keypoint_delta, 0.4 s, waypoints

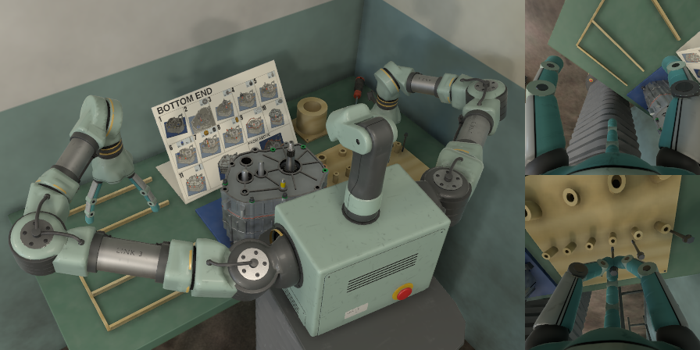R 357 1196 1349, 0 100 1, 98 0 -18, 0, tips 0 -6 146, 8 4 146, -8 5 146. L -315 983 917, 0 100 0, -24 0 97, 142, tips 0 82 146, 71 -41 147, -71 -41 147. Base. Camera 1295, 0 70 71, 100 0 0

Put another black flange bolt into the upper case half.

R454426485496500500505500499t500507496i490494494m510495494 L500500499500500502500500502t500500500i500500500m501501500 B500500500
